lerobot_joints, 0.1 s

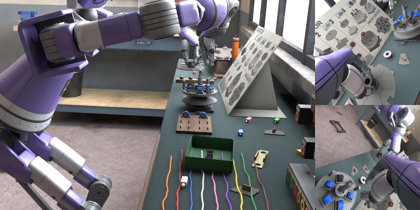R joints 140 21 -94 78 132 -69 -63, 529 47 162, 13 6 -99, -40 92 0, 9, tips 15 29 124, 15 65 126, 6 43 72, -10 40 66. L joints 103 85 -55 118 93 -66 3, 474 308 112, 0 0 -100, -87 50 0, 16, tips 15 -29 124, 24 -60 125, 6 -60 125, -10 -43 55. Torso joints 300. Base. Camera 448 -1292 400, -7 96 -29, 100 7 2
{"right_j1.pos": 140.1, "right_j2.pos": 21.2, "right_j3.pos": -93.6, "right_j4.pos": 77.8, "right_j5.pos": 131.9, "right_j6.pos": -69.2, "right_j7.pos": -63.4, "right_grip.pos": 10, "right_thumb_x.pos": 14.8, "right_thumb_y.pos": 29.5, "right_thumb_z.pos": 124.2, "right_index_x.pos": 15.3, "right_index_y.pos": 64.7, "right_index_z.pos": 125.6, "right_middle_x.pos": 6.4, "right_middle_y.pos": 42.9, "right_middle_z.pos": 72.1, "right_ring_x.pos": -9.8, "right_ring_y.pos": 40.4, "right_ring_z.pos": 65.7, "left_j1.pos": 103.2, "left_j2.pos": 85.2, "left_j3.pos": -55.5, "left_j4.pos": 118.3, "left_j5.pos": 92.7, "left_j6.pos": -65.7, "left_j7.pos": 3.3, "left_grip.pos": 16, "left_thumb_x.pos": 15.4, "left_thumb_y.pos": -29.5, "left_thumb_z.pos": 124.3, "left_index_x.pos": 24.0, "left_index_y.pos": -60.0, "left_index_z.pos": 124.9, "left_middle_x.pos": 6.2, "left_middle_y.pos": -60.1, "left_middle_z.pos": 125.0, "left_ring_x.pos": -10.0, "left_ring_y.pos": -43.2, "left_ring_z.pos": 55.4, "t1.pos": 299.9, "forward.pos": 0.0, "left.pos": 0.0, "turn_left.pos": 0.0}

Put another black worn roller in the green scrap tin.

{"right_j1.pos": 148.7, "right_j2.pos": 25.5, "right_j3.pos": -102.4, "right_j4.pos": 91.8, "right_j5.pos": 123.9, "right_j6.pos": -51.9, "right_j7.pos": -35.4, "right_grip.pos": 9, "right_thumb_x.pos": 14.8, "right_thumb_y.pos": 30.0, "right_thumb_z.pos": 124.2, "right_index_x.pos": 15.2, "right_index_y.pos": 64.4, "right_index_z.pos": 125.5, "right_middle_x.pos": 6.2, "right_middle_y.pos": 43.1, "right_middle_z.pos": 73.3, "right_ring_x.pos": -9.8, "right_ring_y.pos": 40.0, "right_ring_z.pos": 65.2, "left_j1.pos": 103.3, "left_j2.pos": 85.2, "left_j3.pos": -55.4, "left_j4.pos": 118.3, "left_j5.pos": 92.9, "left_j6.pos": -65.9, "left_j7.pos": 3.3, "left_grip.pos": 1, "left_thumb_x.pos": 17.8, "left_thumb_y.pos": -49.4, "left_thumb_z.pos": 118.2, "left_index_x.pos": 21.3, "left_index_y.pos": -50.4, "left_index_z.pos": 121.5, "left_middle_x.pos": 5.8, "left_middle_y.pos": -50.0, "left_middle_z.pos": 119.9, "left_ring_x.pos": -10.0, "left_ring_y.pos": -43.2, "left_ring_z.pos": 55.3, "t1.pos": 299.8, "forward.pos": 0.1, "left.pos": -0.2, "turn_left.pos": 0.0}
